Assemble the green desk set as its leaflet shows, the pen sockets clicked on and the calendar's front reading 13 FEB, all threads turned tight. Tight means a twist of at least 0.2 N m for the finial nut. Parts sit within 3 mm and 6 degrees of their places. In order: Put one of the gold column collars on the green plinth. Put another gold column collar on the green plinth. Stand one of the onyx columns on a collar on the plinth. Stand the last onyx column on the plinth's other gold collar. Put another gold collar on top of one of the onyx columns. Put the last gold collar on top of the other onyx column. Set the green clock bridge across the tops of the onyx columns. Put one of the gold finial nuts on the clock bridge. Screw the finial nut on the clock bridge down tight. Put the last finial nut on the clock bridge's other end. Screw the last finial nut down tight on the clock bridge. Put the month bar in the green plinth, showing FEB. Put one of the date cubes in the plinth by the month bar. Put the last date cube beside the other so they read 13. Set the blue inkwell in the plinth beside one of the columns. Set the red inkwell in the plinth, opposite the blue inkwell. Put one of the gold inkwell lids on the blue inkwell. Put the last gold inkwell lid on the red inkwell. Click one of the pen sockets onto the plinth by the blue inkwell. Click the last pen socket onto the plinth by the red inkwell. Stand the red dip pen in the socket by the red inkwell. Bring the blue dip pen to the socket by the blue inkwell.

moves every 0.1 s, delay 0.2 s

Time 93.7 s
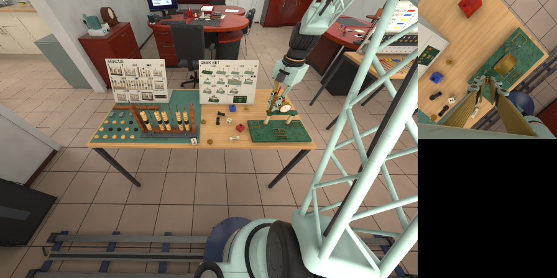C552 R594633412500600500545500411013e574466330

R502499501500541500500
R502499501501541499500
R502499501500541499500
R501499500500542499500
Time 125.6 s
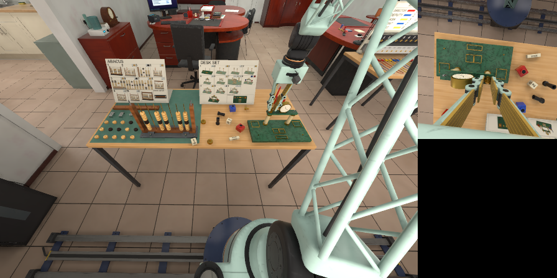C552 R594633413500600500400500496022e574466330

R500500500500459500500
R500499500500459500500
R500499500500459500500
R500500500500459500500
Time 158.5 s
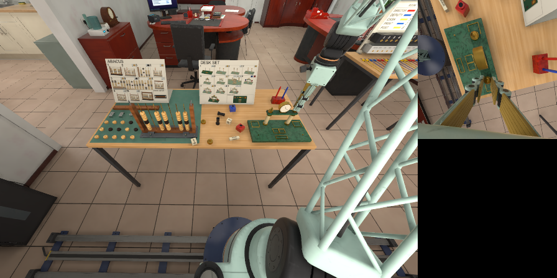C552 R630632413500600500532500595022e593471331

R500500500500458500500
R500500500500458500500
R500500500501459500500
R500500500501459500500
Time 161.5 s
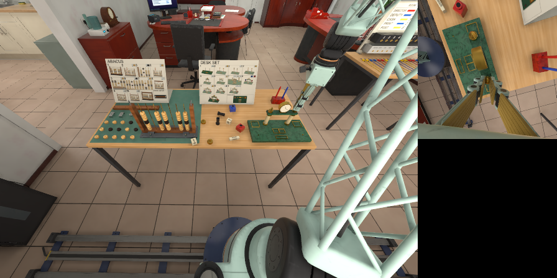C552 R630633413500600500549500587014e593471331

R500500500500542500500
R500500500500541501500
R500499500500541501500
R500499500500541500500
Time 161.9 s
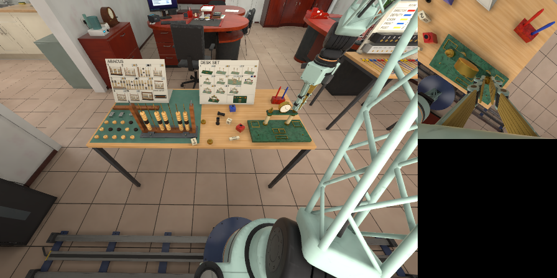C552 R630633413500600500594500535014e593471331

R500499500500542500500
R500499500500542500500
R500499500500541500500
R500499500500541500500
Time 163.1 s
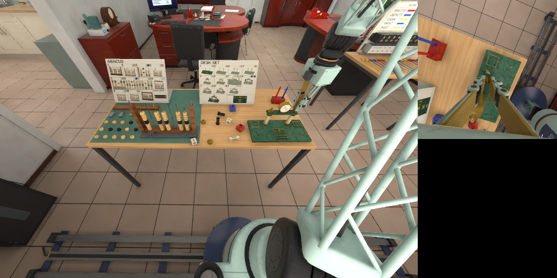C552 R630633413500600500506500400014e593471331

R500499500501542500500
R500499500501542500500
R500499500500541500500
R500499500500541500500
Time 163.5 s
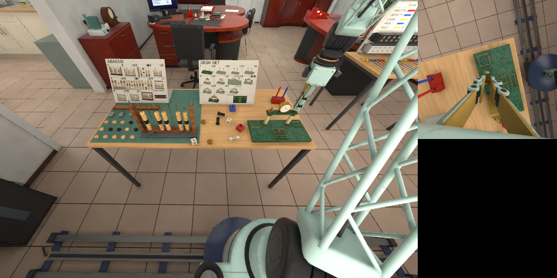C552 R630633413500600500453500412014e593471331

R500499500500541500500
R500499500500542500500
R500499500500542500500
R500499500500541500500
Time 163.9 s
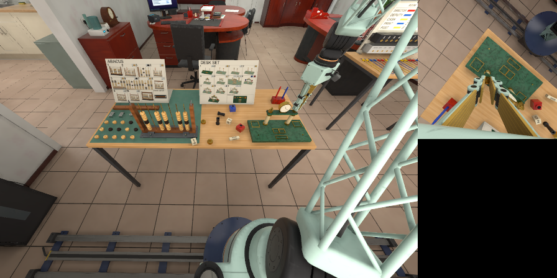C552 R630633413500600500407500463014e593471331

R500499500500534500500
R500499500500523500500
R500499500500512500510
R500499500500504500508
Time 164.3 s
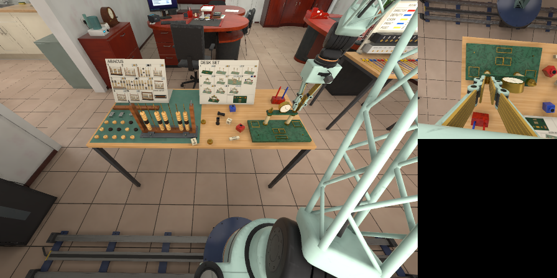C552 R630633413500600500401500512014e593471331

hold
R500499500500500500500
hold
hold
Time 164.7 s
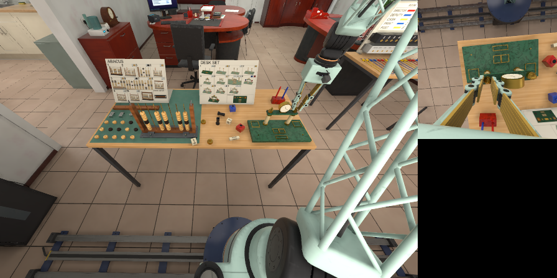C552 R630633413500600500403500523022e593471331

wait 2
R500500500500483500500
R500500500500465500500
R500500500500458500500
R500500500500458500500
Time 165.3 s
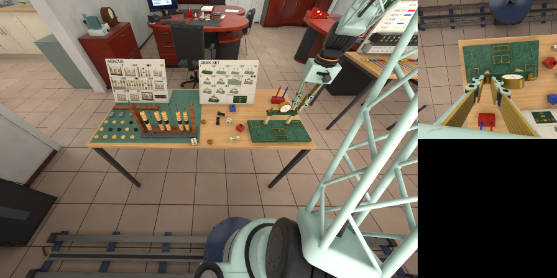C552 R630633413500600500400500507022e593471331

R500500500500459500500
R500500500500459500500
R500500500500459500500
R500500500500458500500
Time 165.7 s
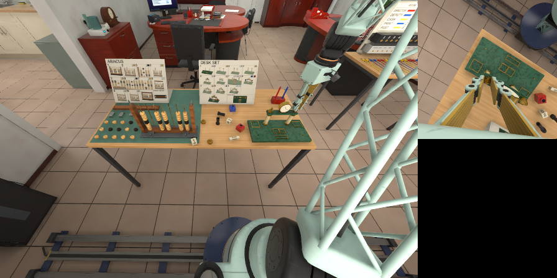C552 R630633413500600500415500447022e593471331

R500500500500458500500
R500500500500459500500
R500500500500459500500
R500500500500459500500
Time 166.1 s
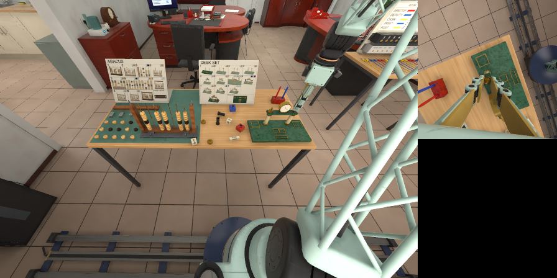C552 R630633413500600500456500410022e593471331

R500500500500459500500
R500500500500459500500
R500500500500459500500
R500500500500458500500
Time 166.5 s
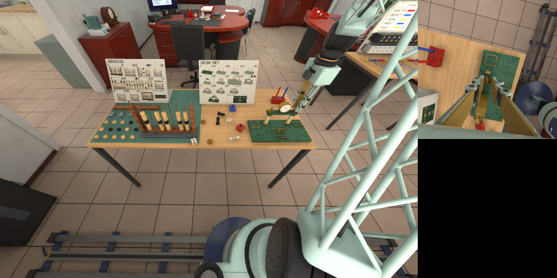C552 R630633413500600500516500401022e593471331

R500500500500458500500
R500500500500459500500
R500500500500459500500
R500500500500459500500
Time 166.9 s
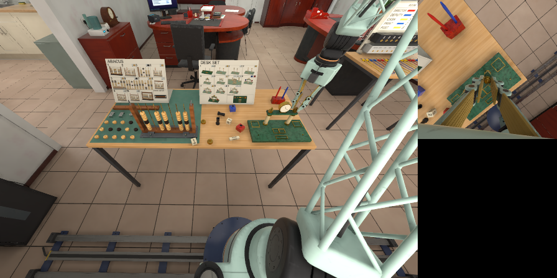C552 R630633413500600500571500430022e593471331

R500500500500459500500
R500500500500459500500
R500500500500458499500
R500500500500458499500
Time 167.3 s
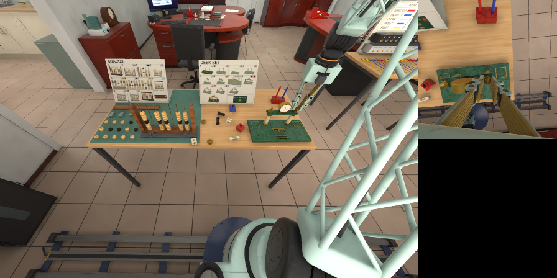C552 R630633413500600500600501492022e594471331

R500500500500459500500
R500500500500459500500
R500500500500459500500
R500500500500459500500
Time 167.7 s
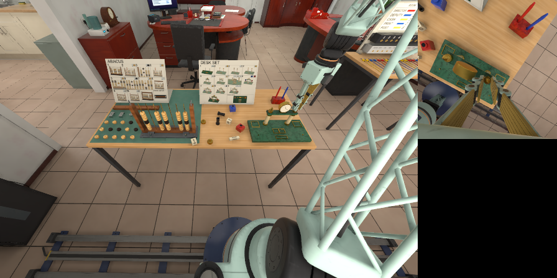C552 R630633413500600500586500552022e593471331

R500500500500459500500
R500500500500459500500
R500500500500459500500
R500500500500459500500
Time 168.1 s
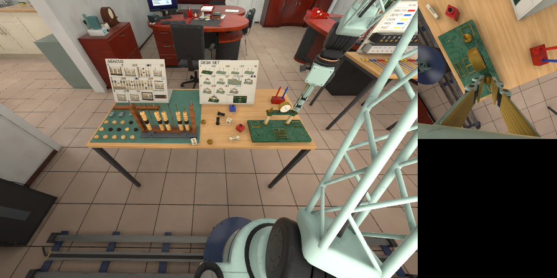C552 R630633413500600500547500588022e593471331

R500500500500458500500
R500500500500458500500
R500500500500459500500
R500500500500459500500
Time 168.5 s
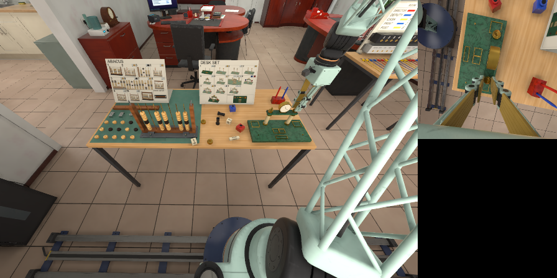C552 R630633413500600500478500598022e593471331

R500500500500459500500
R500501500500466500500
R500500500500477500500
R500500500500488500500
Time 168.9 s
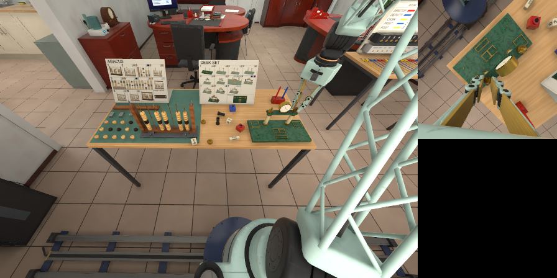C552 R630633413500600500431500572022e593471331

hold
hold
R500500500500500500485
hold
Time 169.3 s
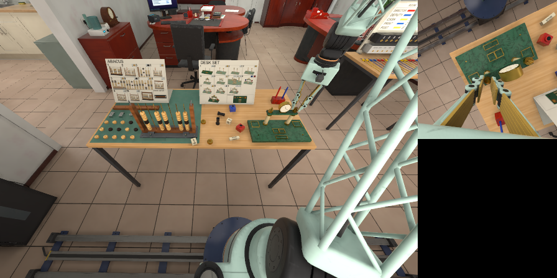C552 R630633413500600500416500555022e593471331

hold
hold
hold
hold
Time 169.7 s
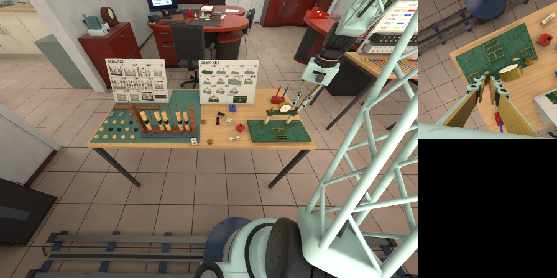C552 R630633413500600500416500555014e593471331

hold
hold
R500500500500518500500
R500500500500535500500
R500500500500541500500
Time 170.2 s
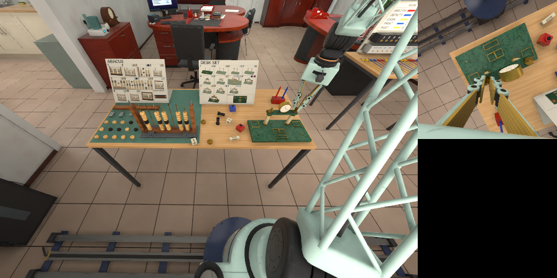C552 R630633413500600500422500563013e593471331

R500500500500541500500
R500500500500542500500
R500500500500542500500
R500500500500541500500
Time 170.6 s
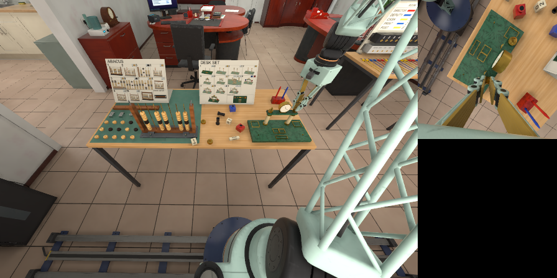C552 R630633413500600500466500594013e593471331

R500500500500541500500
R500500500500541500500
R500500500500541500500
R500500500500542500500
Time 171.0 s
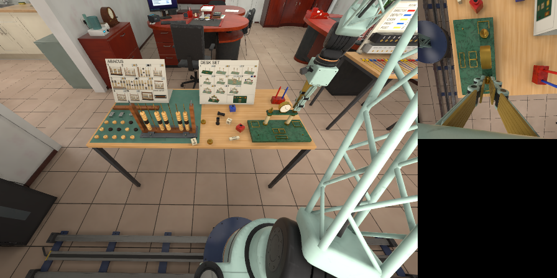C552 R630633413500600500527500596013e594471331

R500500500500542500500
R500500500500541500500
R500500500500541500500
R500500500500541500500
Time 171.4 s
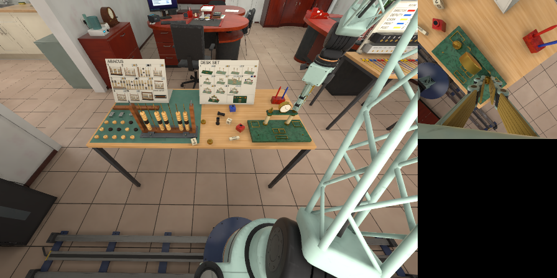C552 R630633413500600500583500556013e593471331

R500500500500541500500
R500500500500542500500
R500500500500542500500
R500500500500541500500
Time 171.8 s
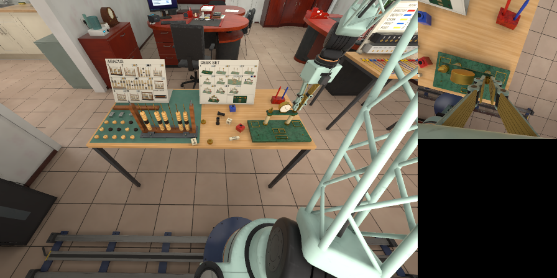C552 R630633413500600500600500497013e593471331

R500500500500541500500
R500500500500542500500
R500500500500541500500
R500500500500541500500
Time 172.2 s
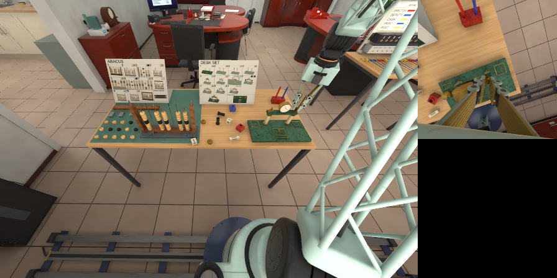C552 R630633413500600500579500439013e593471331

R500500500500542500500
R500500500500542500500
R500500500500541500500
R500500500500541500500
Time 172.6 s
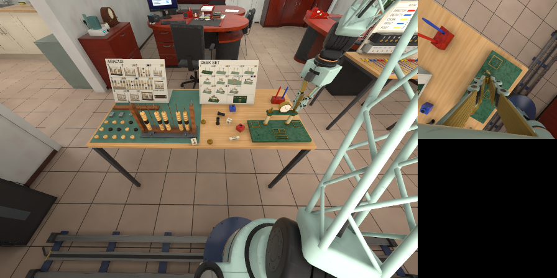C552 R630633413500600500536500407013e593471331

R500500500500541500500
R500500500500541500500
R500500500500541500500
R500500500500542500500
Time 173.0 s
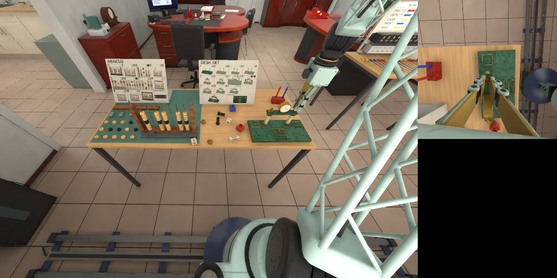C552 R630633413500600500468500405013e593471331

R500499500500542500500
R500499500500541500500
R500499500500541500500
R500499500500541500500
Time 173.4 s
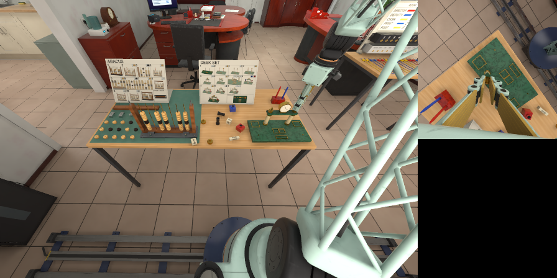C552 R630633413500600500423500436013e593471331

R500499500500542500500
R500499500500542500500
R500499500500535500500
R500499500500522500500
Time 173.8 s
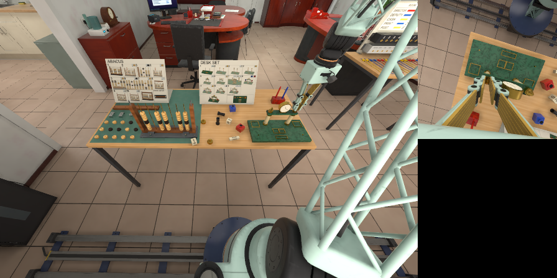C552 R630633413500600499400500501013e593471331

R500499500501511500510
R500499500500504500509
R500499500500501500500
hold
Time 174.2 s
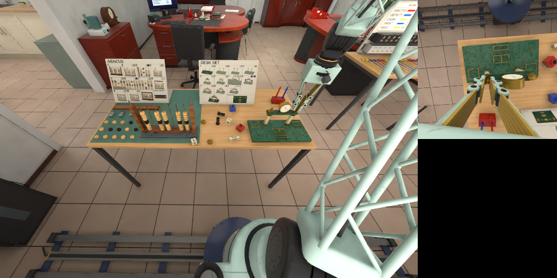C552 R630633413500600500403500523023e593471331

hold
hold
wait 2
R500500500500483500500
R500500500500466500500
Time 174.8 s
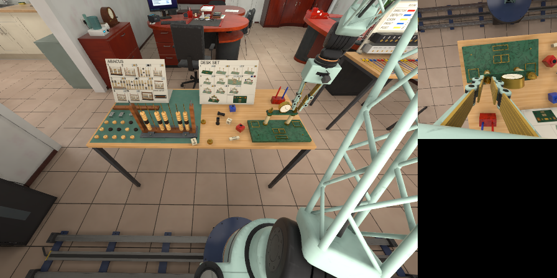C552 R630633413500600500403500523022e593471331

R500500500500458500500
R500500500500458500500
R500500500500458500500
R500500500500459500500
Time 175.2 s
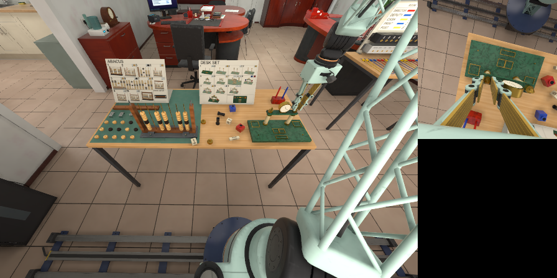C552 R630633413500600500401500483022e593471331

R500500500500459500500
R500500500500459500500
R500500500500459500500
R500500500500459500500
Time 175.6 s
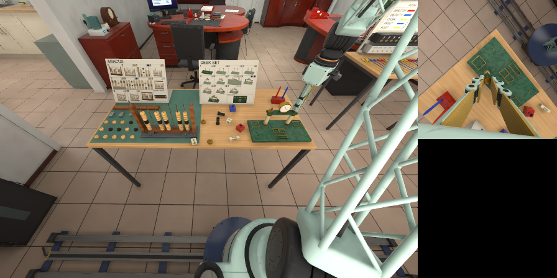C552 R630633413500600500430500428022e593471331

R500500500500458500500
R500500500500458500500
R500500500500459500500
R500500500500459500500
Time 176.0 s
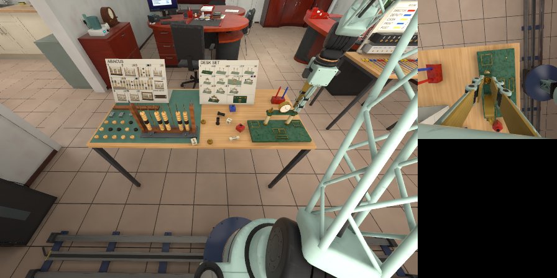C552 R630633413500600500493500400022e593471331

R500500500500459500500
R500500500500459500500
R500500500500459500500
R500500500500459500500
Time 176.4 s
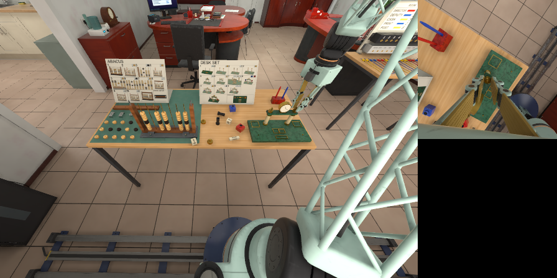C552 R630633413500600500552500415022e593471331

R500500500500459500500
R500500500500458500500
R500500500500458500500
R500500500500459499500
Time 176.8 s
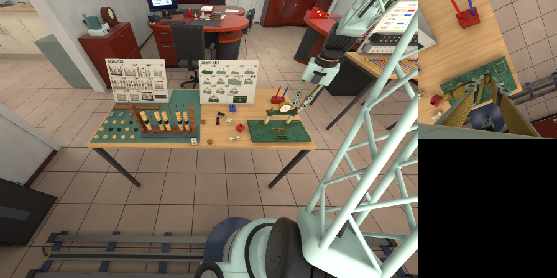C552 R630633413500600500592500461022e594471331

R500500500500459499500
R500500500500459500500
R500500500500459500500
R500500500500459500500
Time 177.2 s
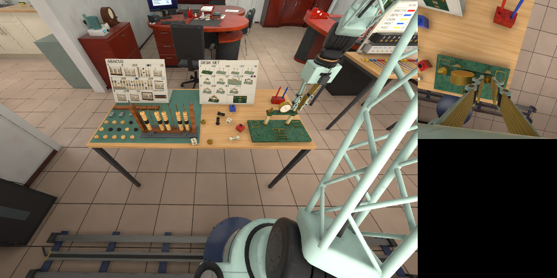C552 R630633413500600500597500523022e593471331

R500500500500459500500
R500500500500459500500
R500500500500459500500
R500500500500458500500
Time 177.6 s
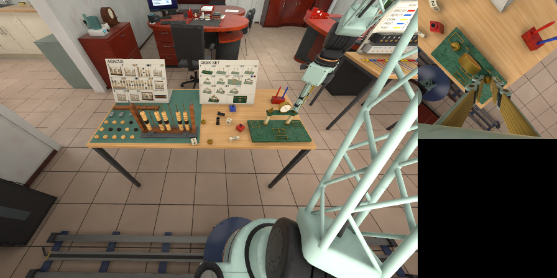C552 R630633413500600500566500575022e593471331

R500500500500458500500
R500500500500459500500
R500500500500459500500
R500500501500459500500
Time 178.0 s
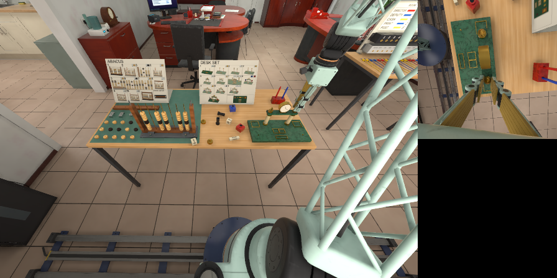C552 R630633413500600500517500599022e593471331

R500500500500459500500
R500500500500459500500
R500500500500459500500
R500500500500465500500
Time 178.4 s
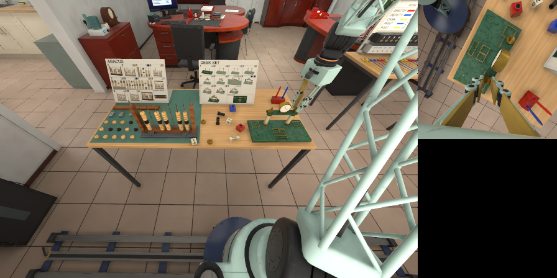C552 R630633413500600500450500586022e593471331

R500501500500477500500
R500501500500489500500
R500501500500496500500
R500500500
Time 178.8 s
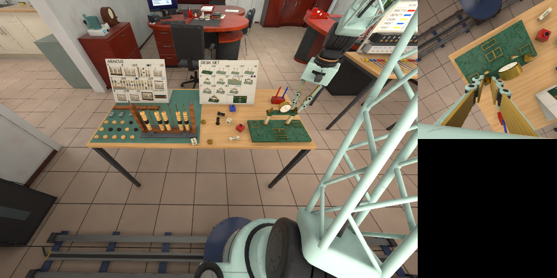C552 R630633413500600500419500558022e593471331

hold
R500500500500500500485
hold
hold
hold
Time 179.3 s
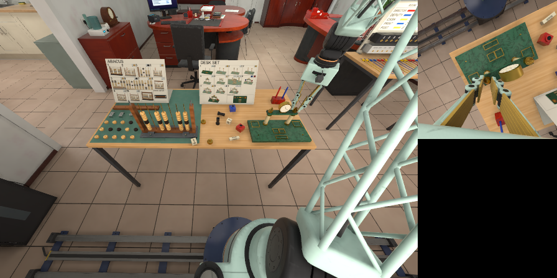C552 R630633413500600500416500555022e593471332

hold
hold
hold
hold
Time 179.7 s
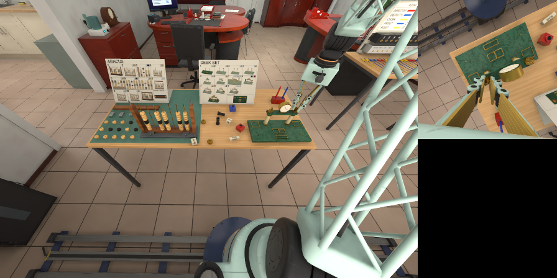C552 R630633413500600500416500555014e593471332

R500499500500518500500
R500499500500535500500
R500499500500542500500
R500499500500541500500
R500499500500541500500
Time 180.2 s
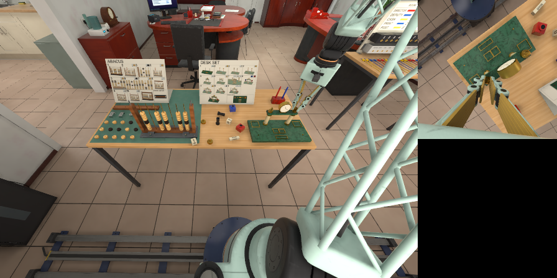C552 R630633413500600500433500574014e593471332

R500499500500542500500
R500499500500542500500
R500499500500541500500
R500499500500541500500
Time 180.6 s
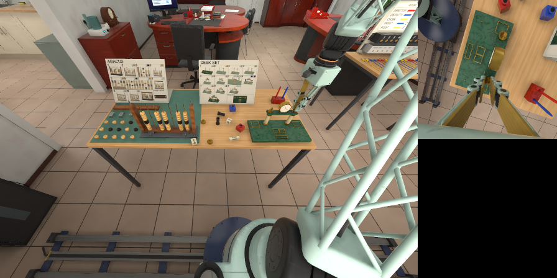C552 R630633413500600500497500600014e594471332

R500499500500541500500
R500499500500541500500
R500499500500541500500
R500499500500542500500
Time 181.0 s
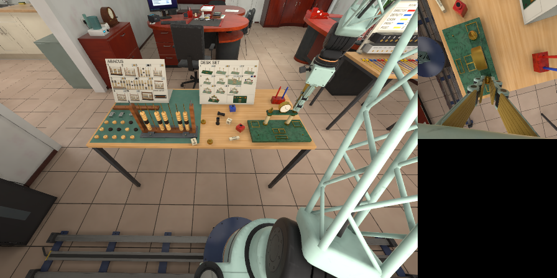C552 R630633413500600500549500587014e594471332

R500499500500542500500
R500499500500541500500
R500499500500541500500
R500499500500541500500
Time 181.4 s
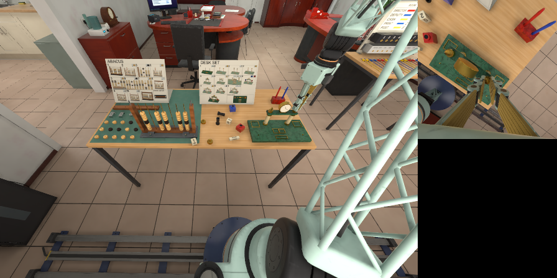C552 R630633413500600500594500535014e594471332

R500499500500541500500
R500499500500542500500
R500499500500542500500
R500499500500541500500
